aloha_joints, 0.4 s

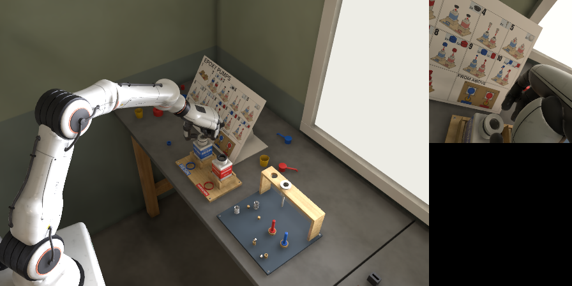R joints -33 30 91 -53 42 65, 693 327 965, 2 6 -100, 98 -21 1, 28, tips 23 32 155, 24 100 156, 9 62 104, -14 57 92, -31 57 81. Torso joints 525. Base. Camera 241 -658 1942, 33 65 -68, 89 -46 -1
[-0.574, 0.529, 1.580, -0.922, 0.735, 1.130, 0.20, 0.023, 0.032, 0.155, 0.024, 0.100, 0.156, 0.009, 0.062, 0.104, -0.014, 0.057, 0.092, -0.031, 0.057, 0.081, 0.525, 0.000, 0.000, 0.000]

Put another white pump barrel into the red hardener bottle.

[-0.428, 0.487, 1.570, -0.831, 0.723, 0.952, 0.20, 0.023, 0.033, 0.155, 0.024, 0.100, 0.156, 0.009, 0.062, 0.105, -0.014, 0.057, 0.094, -0.030, 0.056, 0.084, 0.525, 0.000, 0.000, 0.000]
